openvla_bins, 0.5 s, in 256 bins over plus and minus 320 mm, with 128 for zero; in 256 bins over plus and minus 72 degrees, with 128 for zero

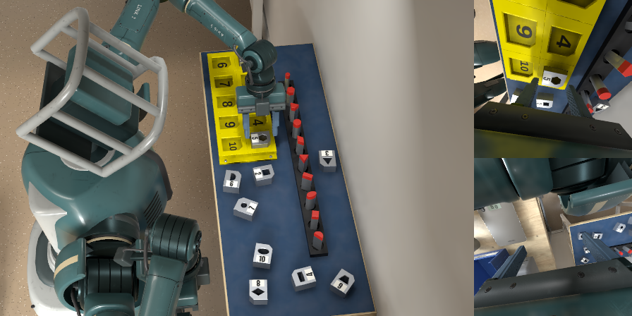R -88 235 1219, 0 58 81, -11 -81 58, 110. L 57 -65 1761, 3 77 64, 99 -9 6, 56. Base. Camera 1429, -1 -59 -81

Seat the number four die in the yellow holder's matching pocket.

128 128 128 128 128 128 255 135 151 102 134 144 150 129 128 128 128
